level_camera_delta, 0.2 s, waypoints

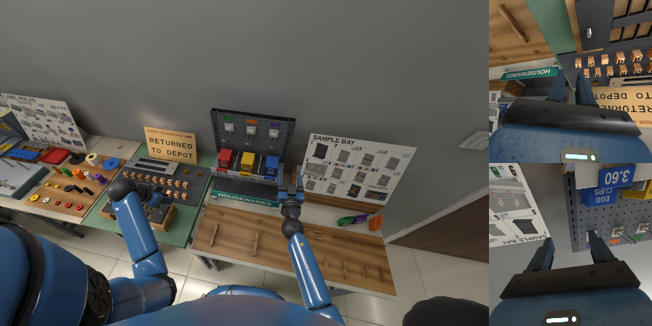R 185 633 446, 9 -4 99, -99 7 10, 66. L -325 708 373, 26 91 33, -80 1 60, 24. Base. Camera 925, 0 78 62, 100 0 0

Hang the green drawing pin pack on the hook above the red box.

R529527491495495498500 L499500500 B500500500
